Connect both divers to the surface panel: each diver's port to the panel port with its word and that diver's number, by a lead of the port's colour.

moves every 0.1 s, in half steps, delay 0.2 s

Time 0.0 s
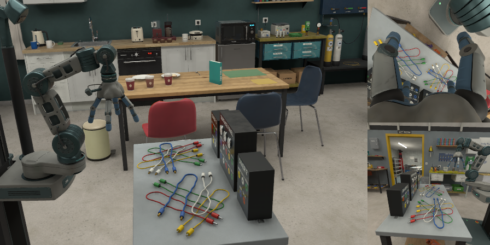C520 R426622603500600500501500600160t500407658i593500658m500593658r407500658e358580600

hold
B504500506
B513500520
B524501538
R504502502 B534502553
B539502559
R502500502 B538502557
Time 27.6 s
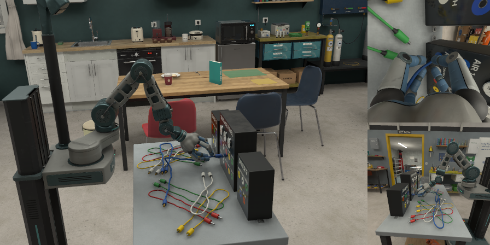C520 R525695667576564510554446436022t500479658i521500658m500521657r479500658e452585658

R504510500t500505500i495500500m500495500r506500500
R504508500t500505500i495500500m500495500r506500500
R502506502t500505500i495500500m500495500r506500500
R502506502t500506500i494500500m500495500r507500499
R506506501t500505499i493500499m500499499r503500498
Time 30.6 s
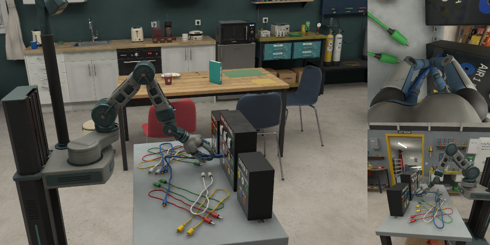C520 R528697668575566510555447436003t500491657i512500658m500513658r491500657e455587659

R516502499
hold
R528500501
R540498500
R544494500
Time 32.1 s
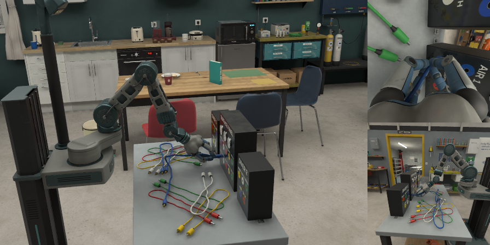C520 R528697668574566513558447438002t500491657i512500658m500512657r491500657e457587656

R532496501499510494500
R538500495500486496500
R544500494500470496500
R542502494502476496500
R538502497
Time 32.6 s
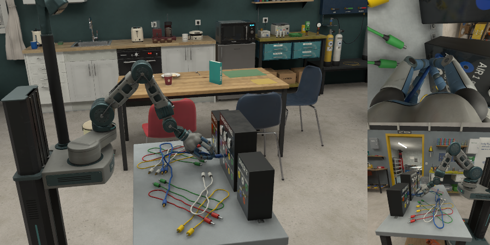C520 R528697668575566502548446431002t500491657i512500658m500512657r491500657e452588665

hold
hold
hold
R526504500
R516506499
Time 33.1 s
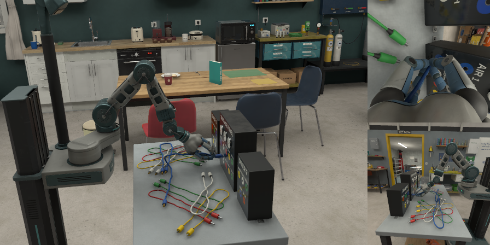C520 R528697668575566510555447436002t500491657i512500658m500512657r491500657e455587659

R514506499
hold
R528504499
R538500501
R544496500
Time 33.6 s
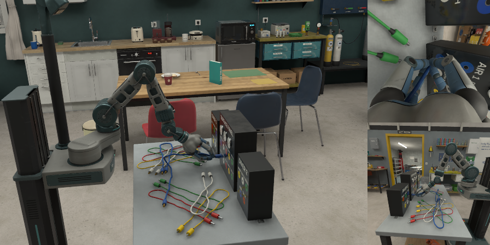C520 R527697668576565510555446436002t500491657i512500658m500513658r491500657e455586659

R550494500500504498500
R549498504500518496500
R543504508500530496500
R537508509499526494500
R532510501499510494500
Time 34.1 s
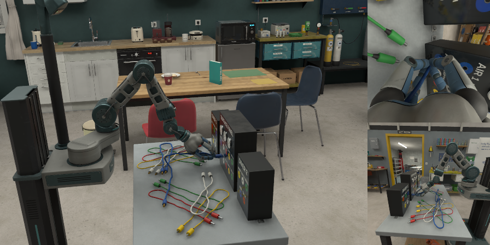C520 R529696668575566507553447433002t500491657i512500658m500512657r491500657e454587662

R538512495502486496500
R547510492502468498500
R549504488502458498500
R547500488502458496500
R539498491501474494500e535508437
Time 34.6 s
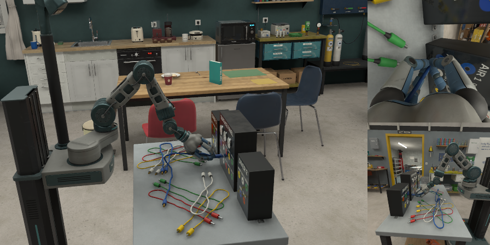C520 R528698668575566507553447434002t500491657i512500658m500512657r491500657e455588662

R534498497502492496500e510508479
R539502505500516496500
R545504506500530496500
R541502506499526494500
R536504503
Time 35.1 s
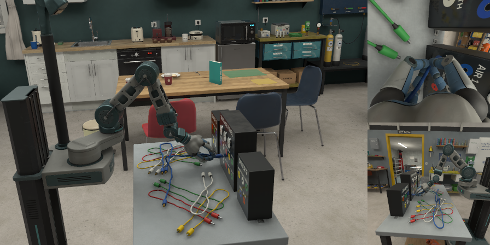C520 R528697667572566520564447444002t500491657i512500658m500512657r491500657e459586652

hold
hold
hold
R526502498
R516502499
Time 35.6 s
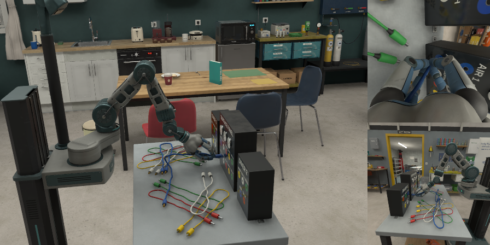C520 R528697668575565510555446436002t500491657i512500658m500512657r491500657e456587659

R516504499
R518504500
R528504499
R538500501
R546496500
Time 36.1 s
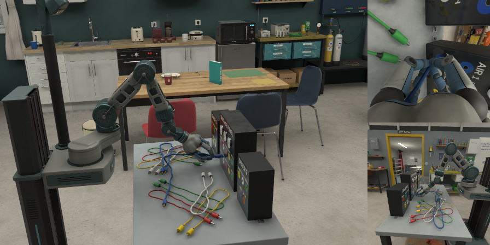C520 R527697668576565510554446436002t500491657i512500658m500512657r491500657e455587659

R554494499502498498500
R552498495502484498500
R547502492500470496500
R539508493501476494500
R534512495501494494500
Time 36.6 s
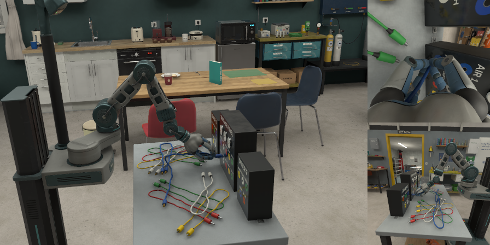C520 R529696668574566514559447439002t500491657i512500658m500512657r491500657e457586656

R538514503500516496500
R549510508500534496500
R549504510500542496500
R547498508500542496500
R539496505499530494500
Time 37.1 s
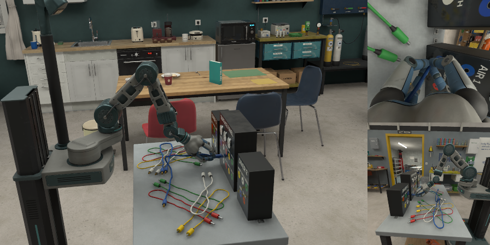C520 R529698668574566514558447438002t500491657i512500657m500512657r491500657e458587656

R534496501499510494500
R542500494500486496500
R549500492502470496500
R544502494502476496500
R538504497
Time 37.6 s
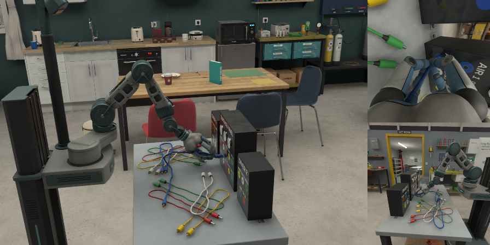C520 R528697668575566502548447431002t500491657i512500657m500512657r491500657e453587665

R536504499
hold
hold
R518502500t500528479i457500464m500458464r541500464
R504500500t500510490i477500483m500478483r520500483
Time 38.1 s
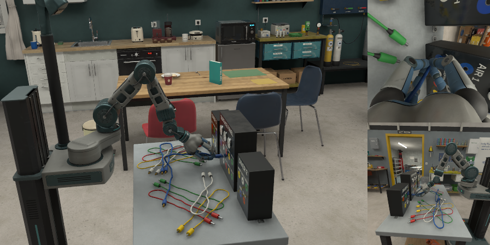C520 R528697668575566510555447436002t500491657i512500658m500512657r491500657e456586659

R508502499t500489499i505500497m500505497r492500498
R512502501t500481501i515500500m500515500r481500500
R508500499t500480503i518500502m500517502r479500502
R496498500t500488502m500515503r481500502
R480490498t500497500i506500501m500506501r493500501
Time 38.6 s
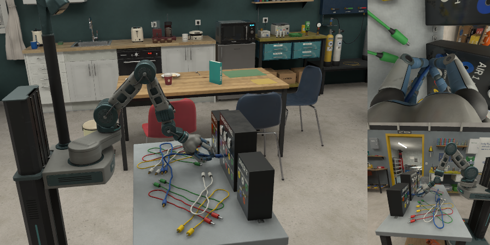C520 R528697668576564510554446436014t500483655i515500655m500516655r485500655e456586659

R476482496m500501500r499500500
R477472492t500501500i499500500m500499500r503500500
R479466488
R486470477i499500500
R493480468e482488474
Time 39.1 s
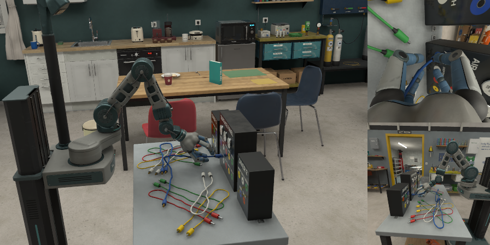C520 R524693667576564510554446436038t500472657i529500658m500529657r470500657e452583658

R501490466e490494473
R502494474e494500478
R503498484e495502488
R501500494
hold
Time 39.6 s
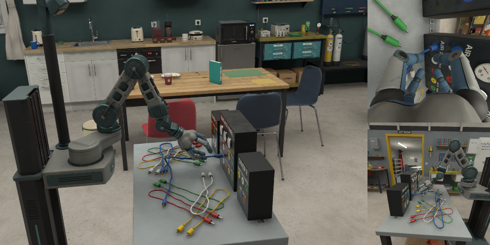C520 R522688660576564510554446436037t500472657i528500658m500528657r472500657e447579652

hold
R481488490495500514500
R462474477493504529500
R442468455496516541500e411458516
R430470434500530546500
